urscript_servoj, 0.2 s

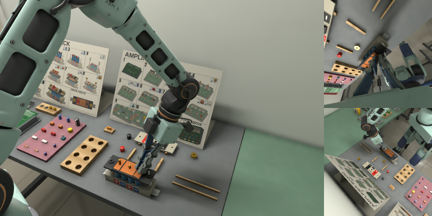R joints -18 44 -26 105 27 64 -7, 397 26 96, -42 14 -90, -29 -96 -2, 6. Torso joints 394. Base. Camera 81 -350 675, 58 55 -59, 70 -72 2
servoj([-0.3214, 0.7682, -0.4520, 1.8367, 0.4645, 1.1140, -0.1150])
rq_move(243)
set_torso([0.394])
set_base([0.000, 0.000, 0.0000])

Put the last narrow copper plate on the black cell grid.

rq_move(224)
